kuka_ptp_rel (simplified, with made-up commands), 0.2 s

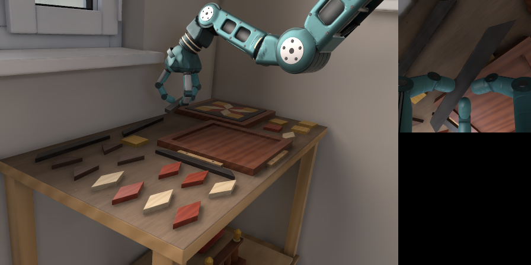R joints -16 29 79 22 -74 147, 568 181 83, 1 0 -100, -65 -76 -1, 25, tips 0 -24 137, 17 10 136, -16 9 135. Torso joints 731. Base. Camera -275 598 308, 83 -47 -30, -47 -88 8

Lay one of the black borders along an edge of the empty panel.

PTP_REL {A1 1.82, A2 -3.04, A3 8.31, A4 9.63, A5 -7.87, A6 -15.92}
GRIP(10.1)
SET_middle({middle_x 0.0, middle_y 0.0, middle_z -1.0})
